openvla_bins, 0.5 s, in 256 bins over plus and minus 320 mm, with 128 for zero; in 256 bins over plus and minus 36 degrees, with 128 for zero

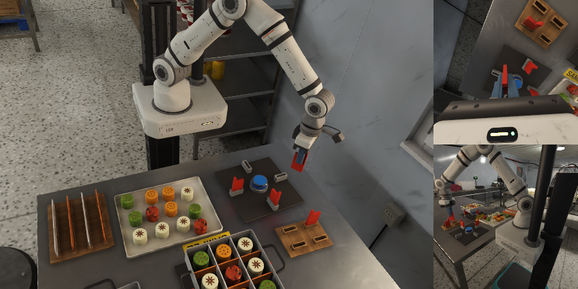R 279 47 1103, -7 74 67, -54 53 -65, 8. Base. Camera 933, 8 -74 -67

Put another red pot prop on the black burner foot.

119 128 156 138 33 43 0 128 128 128
